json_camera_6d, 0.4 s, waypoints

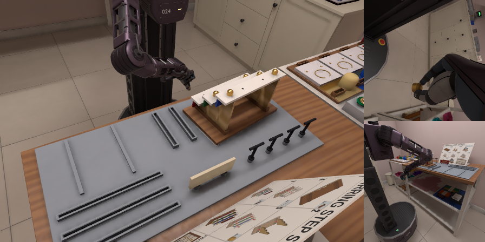R 33 -167 1177, 35 67 65, 8 -71 70, 5, tips 13 27 105, 13 52 106, 5 37 56, -8 34 50, -18 34 45. Base. Camera 1399, 8 -69 -72
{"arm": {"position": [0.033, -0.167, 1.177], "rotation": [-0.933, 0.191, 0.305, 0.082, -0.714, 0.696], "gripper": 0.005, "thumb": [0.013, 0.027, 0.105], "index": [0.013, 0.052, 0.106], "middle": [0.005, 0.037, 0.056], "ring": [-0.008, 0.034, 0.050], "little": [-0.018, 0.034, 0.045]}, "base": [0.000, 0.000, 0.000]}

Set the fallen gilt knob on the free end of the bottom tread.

{"arm": {"position": [0.062, -0.236, 1.036], "rotation": [-0.914, 0.106, 0.392, 0.215, -0.693, 0.688], "gripper": 0.000, "thumb": [0.013, 0.035, 0.103], "index": [0.014, 0.044, 0.104], "middle": [0.005, 0.037, 0.056], "ring": [-0.008, 0.034, 0.050], "little": [-0.018, 0.034, 0.045]}, "base": [0.000, 0.000, 0.000]}
